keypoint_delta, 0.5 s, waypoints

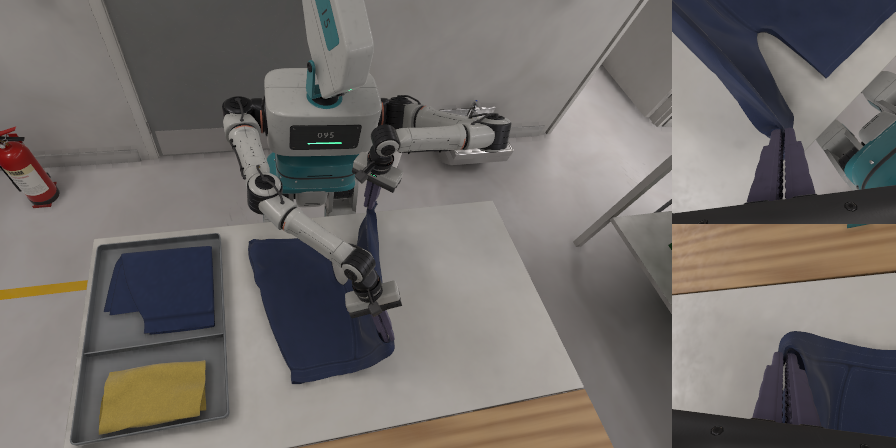R 251 1037 357, 43 84 -33, -90 41 -13, 4. L 205 963 732, 3 100 0, -86 2 51, 4. Base. Camera 1194, 9 83 56, 99 -11 0

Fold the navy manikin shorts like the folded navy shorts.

R505506500500497498509495500 L510503503512500501505499507
